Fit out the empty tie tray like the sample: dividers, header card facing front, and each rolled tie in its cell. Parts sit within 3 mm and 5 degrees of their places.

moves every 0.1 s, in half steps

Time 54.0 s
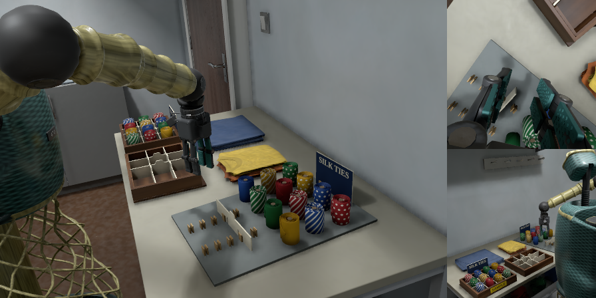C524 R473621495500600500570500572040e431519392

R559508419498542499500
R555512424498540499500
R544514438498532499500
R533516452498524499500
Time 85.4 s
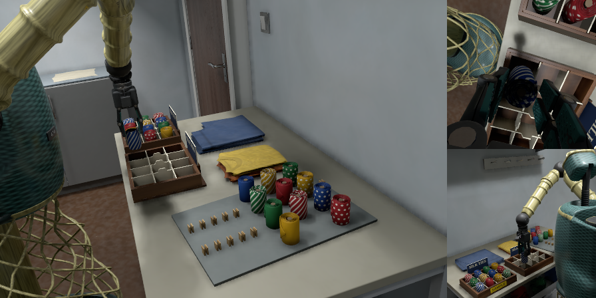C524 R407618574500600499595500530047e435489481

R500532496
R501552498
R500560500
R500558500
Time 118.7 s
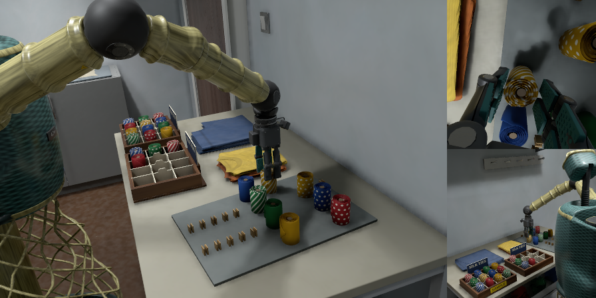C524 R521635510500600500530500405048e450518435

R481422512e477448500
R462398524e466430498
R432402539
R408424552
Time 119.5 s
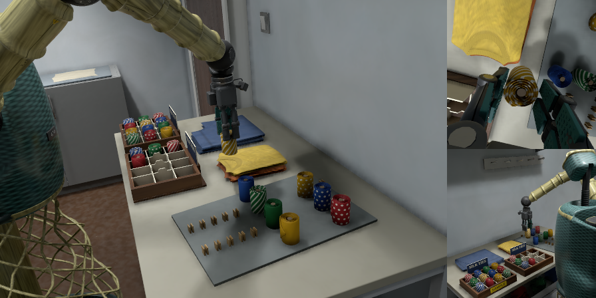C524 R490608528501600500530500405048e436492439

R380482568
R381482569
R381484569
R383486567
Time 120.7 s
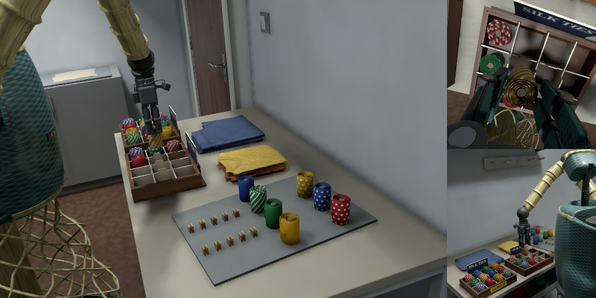C524 R429613562500600499530499405048e422474476

R497520501e505506510
R498508499e501502505
R500502500e499498502
hold
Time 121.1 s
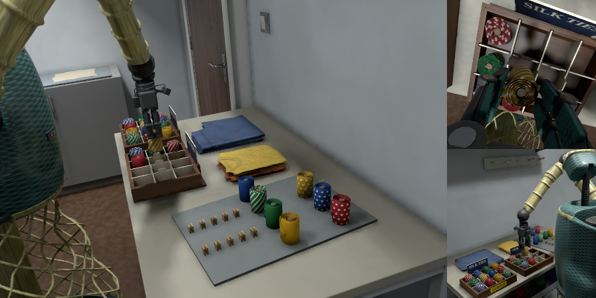C524 R428617562500600499530500404048e423475478

hold
hold
R498514499
R497534498
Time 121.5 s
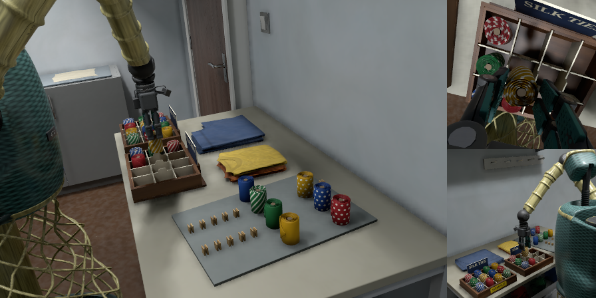C524 R428618562500600499530500404048e423475479

R497552498
R498562499
R497562501
R500552500
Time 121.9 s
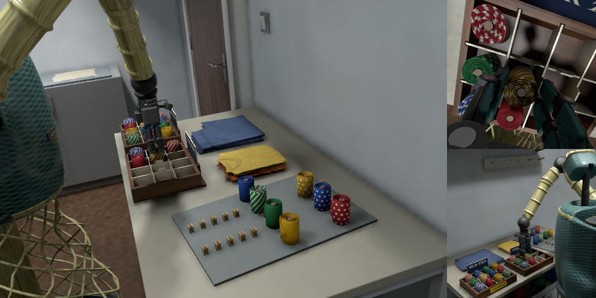C524 R428632562500600499530499404048e427481486

R500538500
R500524500
R498512499
R500506500502500501510
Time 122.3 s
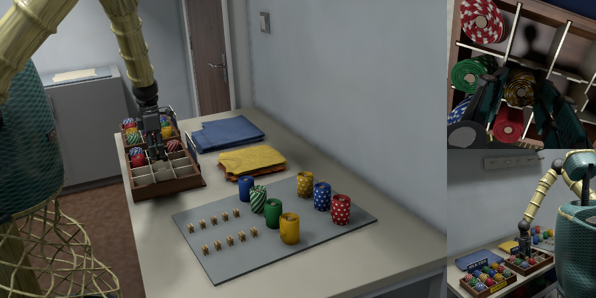C524 R428637562500600499530499404048e428483490

R500502500502500501506
R500502500
hold
hold
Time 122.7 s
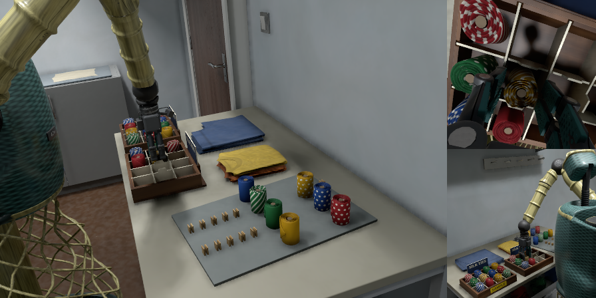C524 R428637562499600500530500404054e429484490

hold
hold
R500478500e488484493
R504456498e486476473
R531434484e497478435
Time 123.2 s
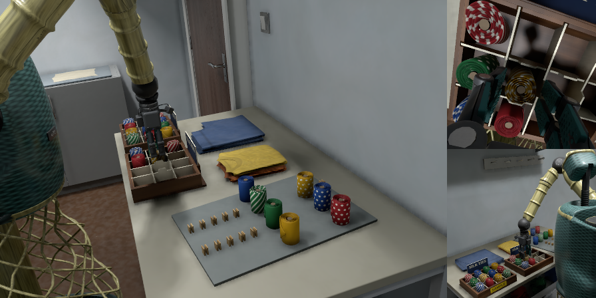C524 R428633562499600500530500404054e427481487

R563430466e510488406
R595448450500498500500e522506399
R614474443
R621490440498498499500
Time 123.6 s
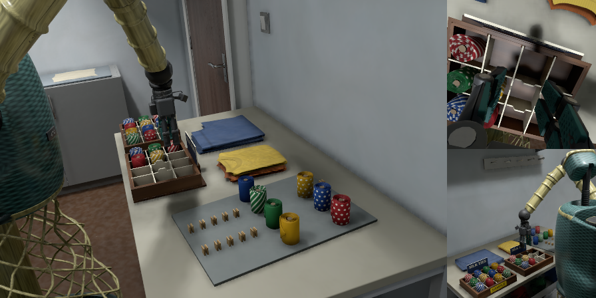C524 R446622553499600500531501405054e431482467

R622496438498498499508
R621500435498496499500
R623502436
R622504438e523540446
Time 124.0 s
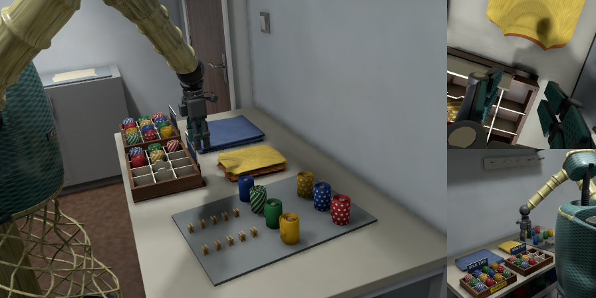C524 R472621539499600500533500406062e437491451

R622504438498498499500e522540455
R622500438e522542460
R622500438499498497500e522544464
R622504438499496497500e521548469
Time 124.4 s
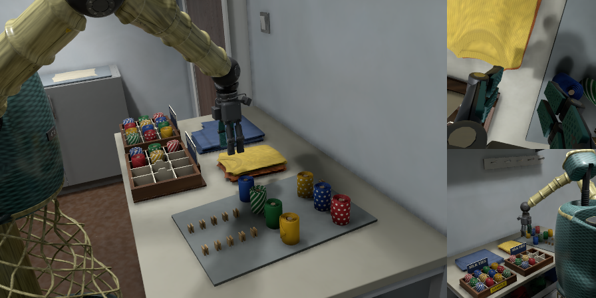C524 R498621526499600500534500406062e442500441

R621502440e524550475
R621502440e525550482
R621504440499498497500e524552491
R618508440e527558498
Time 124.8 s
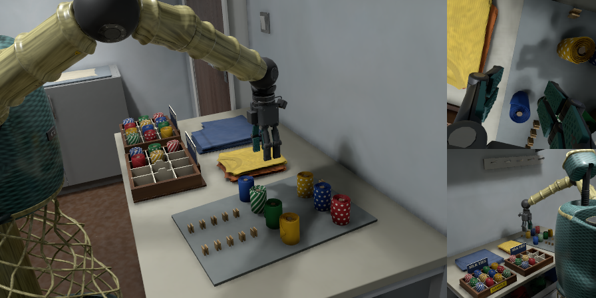C524 R524622512499600500536500407062e448512437

R611510443499498497500e527558505
R593514454499498497500e524552510
R571518468e521546512
R544518482499498497500e514532511
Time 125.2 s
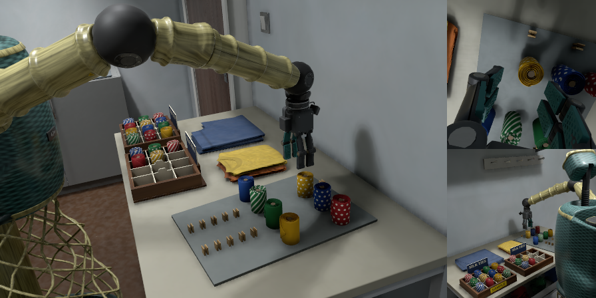C524 R544625502499600500537501407062e453524438

R524520491
R510514499
R503508502
hold
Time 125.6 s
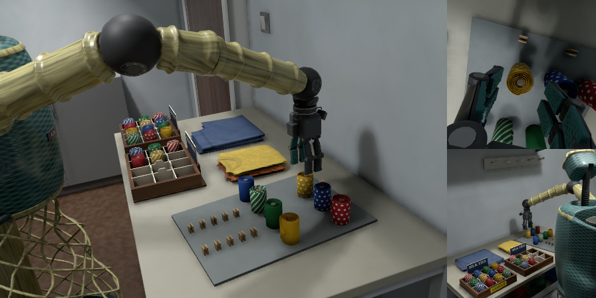C524 R548628500500600500538500407062e454527439

hold
hold
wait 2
R499512502
R497524501
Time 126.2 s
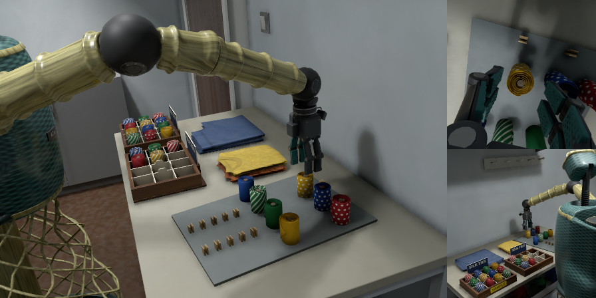C524 R547628501500600500538500407062e454528439

R499534502
R499532502
R499526502
R499518502
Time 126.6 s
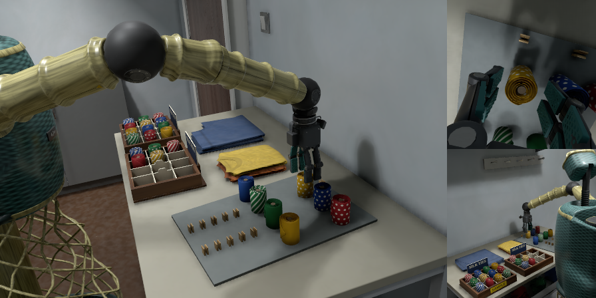C524 R547635501500600500538500407062e456531439

R500510500
R500504500500500500483
hold
hold
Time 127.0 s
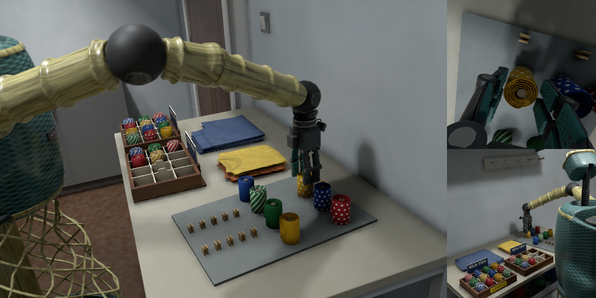C524 R547637501500600500538500407048e456532439

hold
R499496502
R497480501
R495460501
R477430507
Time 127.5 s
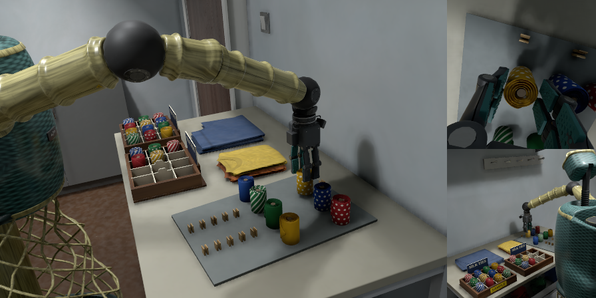C524 R547633501500600500538500407048e455529439

R451414515
R419420526500502500500e462414477
R396444533e460418478
R381466538501502503500e460426481
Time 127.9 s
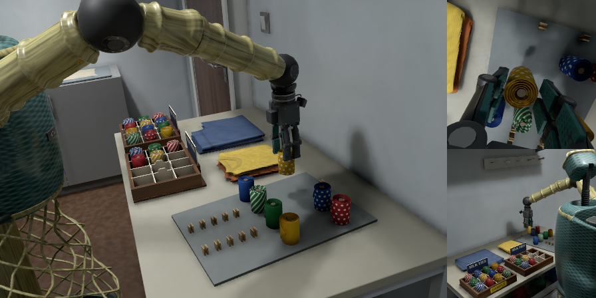C524 R534619505501600500537500407048e447513434

R378482539
R377490538501502503500
R377492538
R376492539501502503500
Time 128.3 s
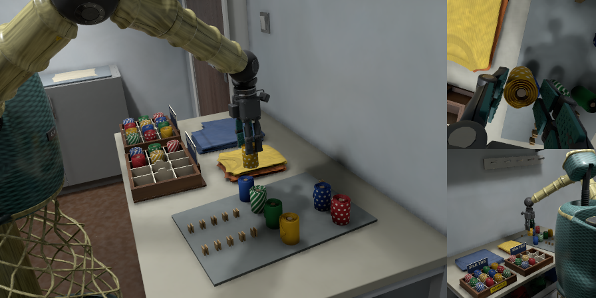C524 R505615514501600500536500407048e440500431

R376492539501504503500
R373494540e467446520
R375494541499502502500e467446524
R376494539499502502500e469452528
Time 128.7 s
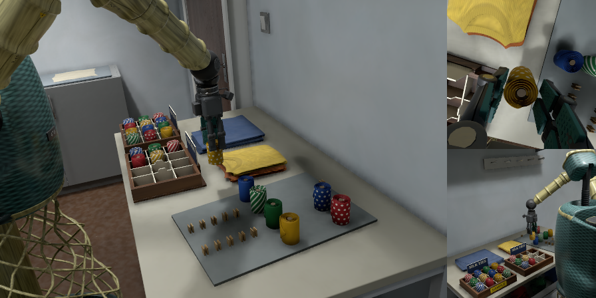C524 R479614522500600500534500406048e432488435

R376494539e468454530
R376494539502502501500
R375494541
R375494541501502503500
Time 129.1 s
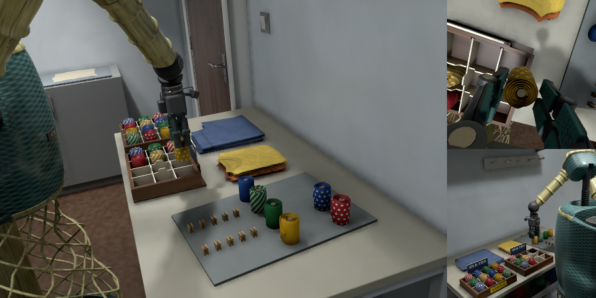C524 R452613530501600500532500405048e425478442

R375496541501504503500
R381502538e467460562
R389506536e468464565
R410510530
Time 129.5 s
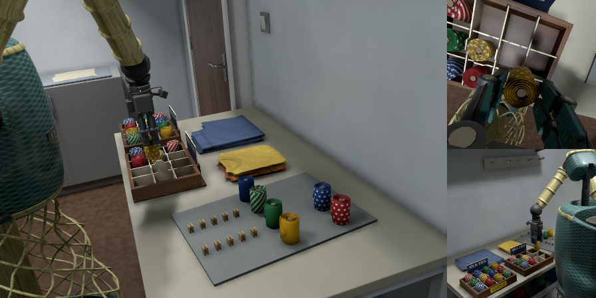C524 R427613538501600500530500405048e417469455

R433514522501502503500
R458518515
R477518507
R491512504
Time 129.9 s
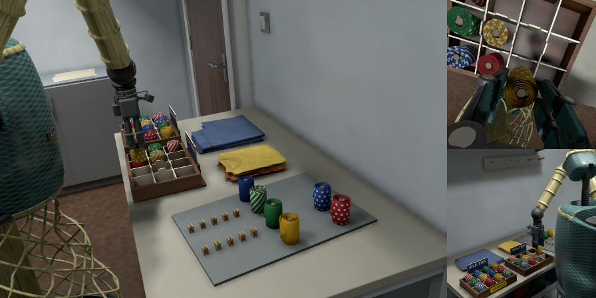C524 R418616541500600500529500404048e416467463

R496506502
hold
hold
R502500501
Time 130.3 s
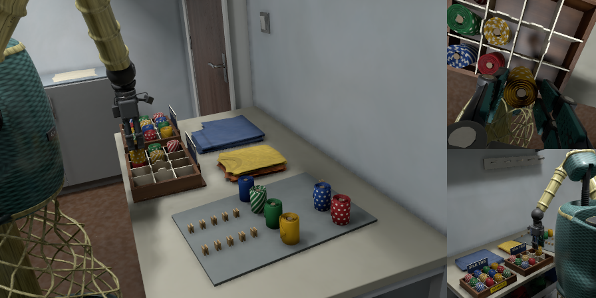C524 R417617541499600500529500404048e416467464

hold
R500500500
hold
R500508500
R500524500
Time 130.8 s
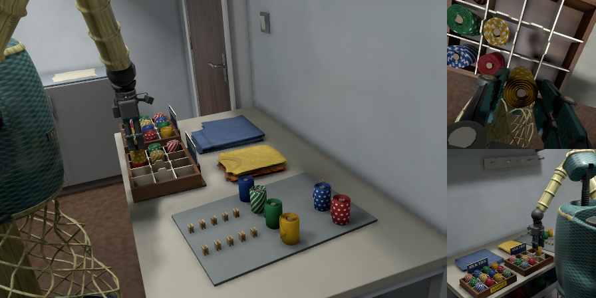C524 R417617541499600500529500404048e416468465

R500544500
R500558500
R497562501
R498558499
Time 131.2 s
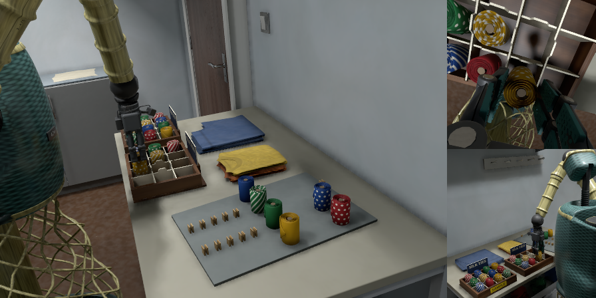C524 R417629541499600500529500404048e420471475

R498546499e501510561
R500532500e495506546
R499518502499500497500e497504528
R500510500e500504512
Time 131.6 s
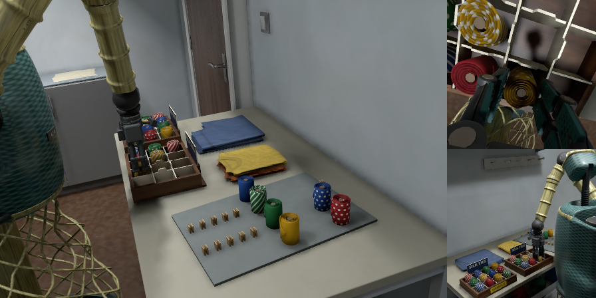C524 R417637541500600500529500404048e420474485

R500504500500500500510e500500504
R501504498500500500506e501500503
Re500500504
hold
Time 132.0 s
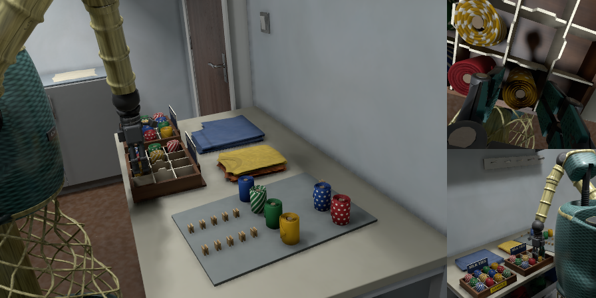C524 R417638541500600500529500404058e420474485

R499498502
hold
hold
hold
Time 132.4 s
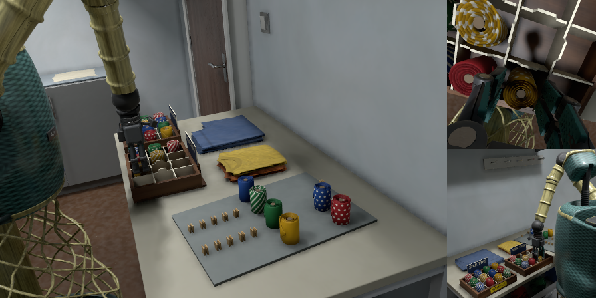C524 R417637541500600500529500404054e420474485

hold
hold
R501478498
R508456498
R538436483
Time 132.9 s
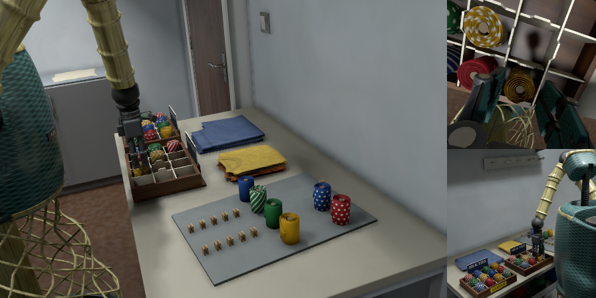C524 R418631540500600500530499404054e420472480

R573432467
R603448457499498502500e523516373
R619472450e528530391
R624488449500498500500e531538409
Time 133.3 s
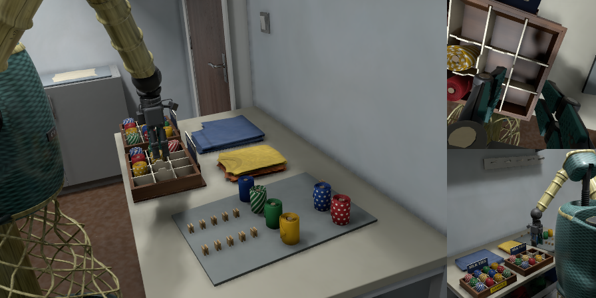C524 R437622533500600500531500405054e424475454

R625498447500498500508
R626502445
R628504446498498499500
R628502446
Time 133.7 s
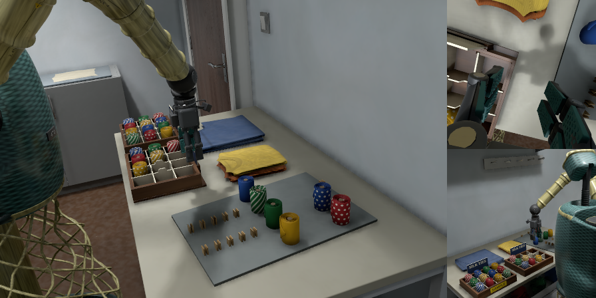C524 R467621520499600500532501405062e431485437

R627502448499498497500
R627502448499498497500
R625504447499498497500e524544475
R627504448498498499500e525546482
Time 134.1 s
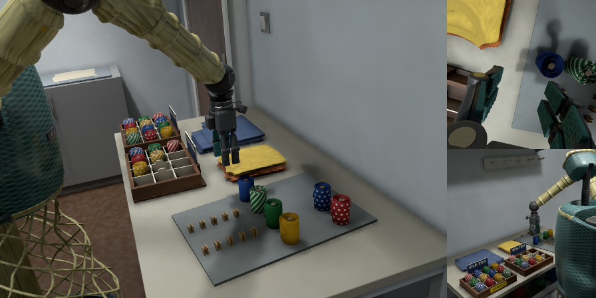C524 R491621510499600501533501406062e436496428

R627502448498496499500e527550486
R627502448
R627502448499498497500
R627504448499498497500
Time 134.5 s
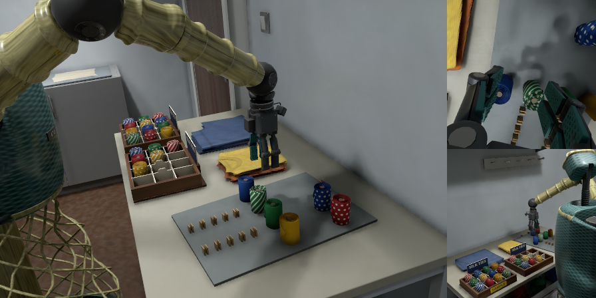C524 R518621499499600500535501406062e442508425

R626506450
R622508452499498497500
R617512454
R597516463
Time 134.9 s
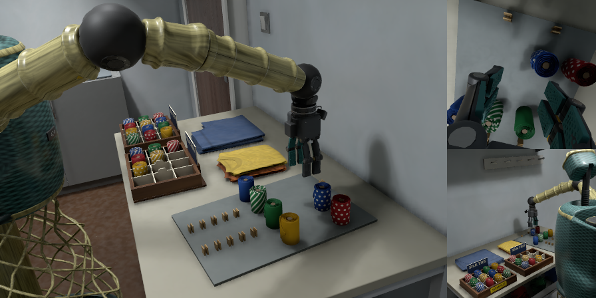C524 R546623487499600501537501407062e450522428

R575520473499498497500
R547522484
R523522493
R510514499
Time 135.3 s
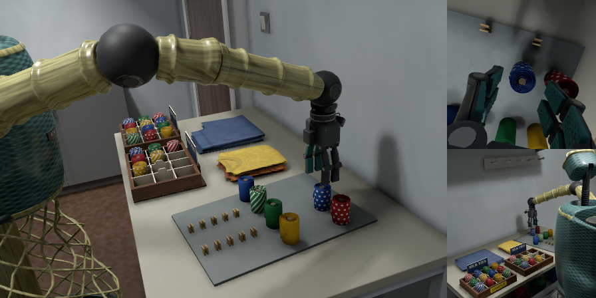C524 R555627483499600501537501407062e454531432

R503508502
R501502503498500499500
hold
R499500502
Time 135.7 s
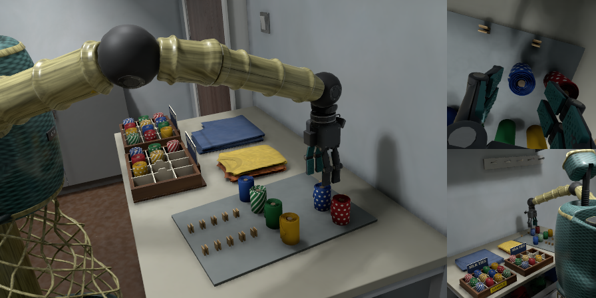C524 R556628483500600500537500407062e454532432

hold
hold
hold
R500510500e501500505
R498522499
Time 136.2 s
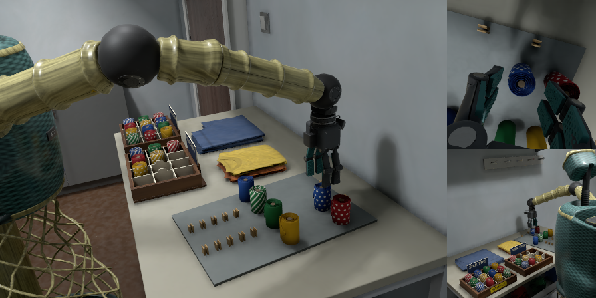C524 R556629483500600500537500407062e454532433

R500532500
R500534500
R500526500
R497516501
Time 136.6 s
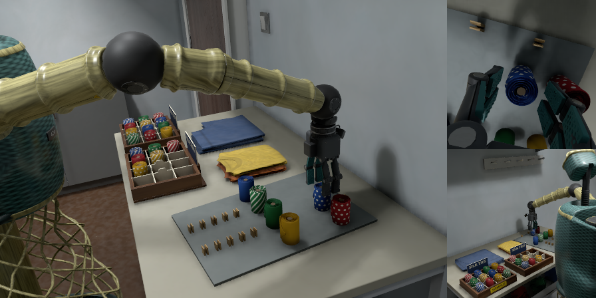C524 R556636483500600500537500407062e455535433

R499508502
R500504500500498500482
hold
hold
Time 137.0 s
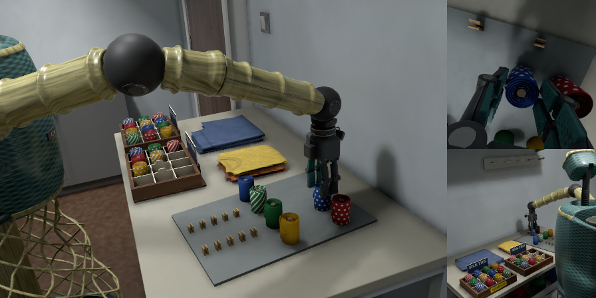C524 R556637483500600500538500408048e456536433

hold
R499496502
R499480502
R495460504
R474434519500502500500
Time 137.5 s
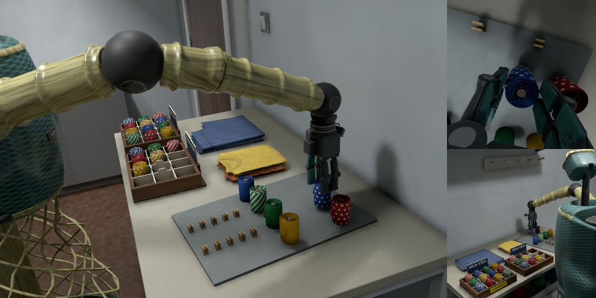C524 R555633483500600500538500408048e455533433

R451418538
R428422557
R412440568500502500500e468420499
R403458575e468424506
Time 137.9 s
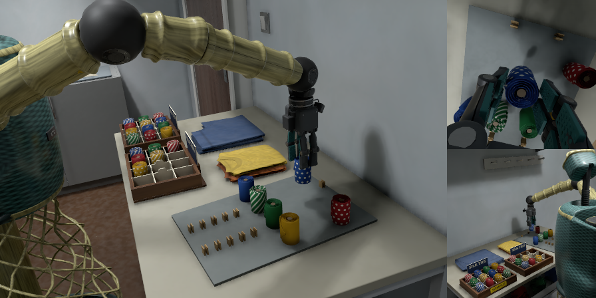C524 R541618494501600500537500407048e449517431

R400464577501502503500
R397470578501502503500
R400472577501502503500
R399474579501502503500
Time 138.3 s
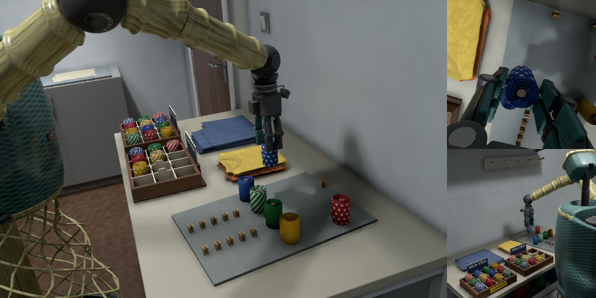C524 R520611510500600500535500406048e443504433

R399474579
R399474579500502500500e474446536
R397474578500504500500e471446541
R397474578e472450542
